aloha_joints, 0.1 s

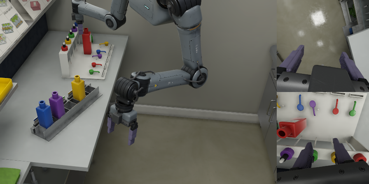R joints 1 15 62 84 42 -100 -91, 169 -690 246, 1 0 -100, 25 97 0, 52. L joints -18 3 9 124 20 -98 -2, 343 351 295, 16 7 -99, 42 -91 0, 94. Torso joints 711. Base. Camera 693 1194 1183, -36 -72 -60, -90 44 1
[-0.309, 0.058, 0.158, 2.170, 0.357, -1.716, -0.038, 1.00, 0.013, 0.266, 1.090, 1.462, 0.738, -1.746, -1.584, 0.55, 0.711, 0.000, 0.000, 0.000]

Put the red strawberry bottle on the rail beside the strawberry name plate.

[-0.310, 0.059, 0.157, 2.170, 0.357, -1.716, -0.037, 1.00, 0.060, 0.372, 1.196, 1.296, 0.755, -1.693, -1.512, 0.55, 0.711, 0.000, 0.000, 0.000]
